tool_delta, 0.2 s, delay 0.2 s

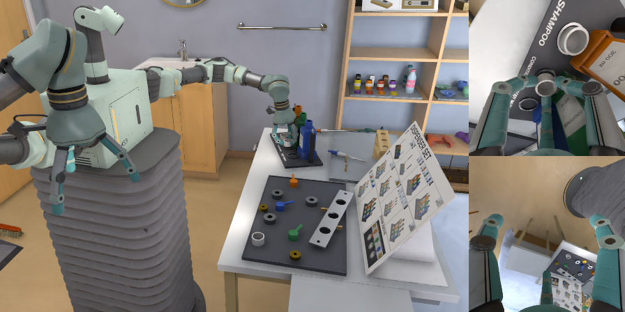R -275 362 592, 0 100 0, 29 0 96, 142, tips 0 -82 147, 71 41 147, -71 41 147. L 206 690 1425, 20 98 3, 39 -11 92, 31, tips 0 23 146, 22 -12 146, -19 -12 146. Base. Camera 1537, -1 47 88, 100 2 0

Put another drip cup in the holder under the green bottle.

R500500500t500500500 L500500511500500500485t500493497i489506495m509506496 B500500500
